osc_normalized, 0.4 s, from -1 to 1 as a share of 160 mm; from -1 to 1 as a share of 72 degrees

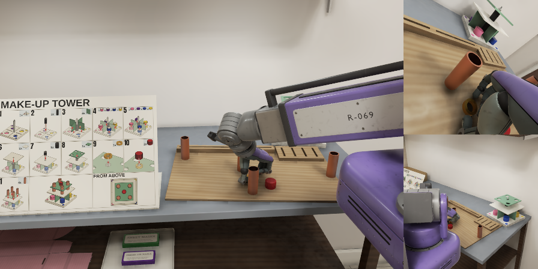R 494 251 5, 0 0 -100, 58 -81 0, 18, tips 17 22 105, 17 74 105, 6 37 87, -9 31 78, -19 32 70. Base. Camera -376 524 538, 91 -13 -39, -14 -99 -1

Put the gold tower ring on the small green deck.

[0.000, 0.000, 0.000, 0.000, 0.000, 0.000, 0.80, 0.000, 0.019, 0.000, 0.001, -0.039, 0.000, 0.000, 0.000, 0.000, 0.000, 0.000, 0.000, 0.000, 0.000, 0.000, 0.000, 0.000, 0.000]
